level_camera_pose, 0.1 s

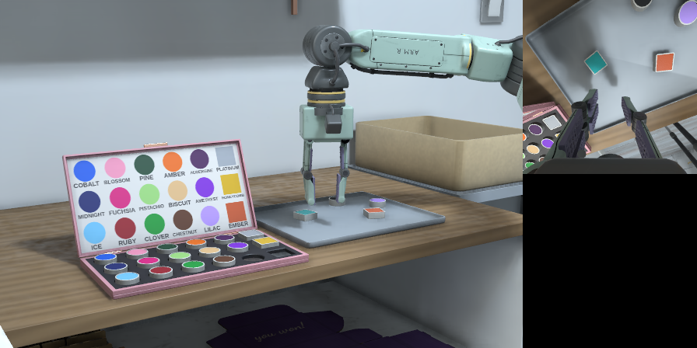R 106 278 1199, 0 100 0, 100 0 7, 39. Base. Camera 345, 0 20 98, 100 1 0
R527570550500600500600500507039 B500500500

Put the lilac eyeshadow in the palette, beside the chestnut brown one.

R535570561500600500600500498039
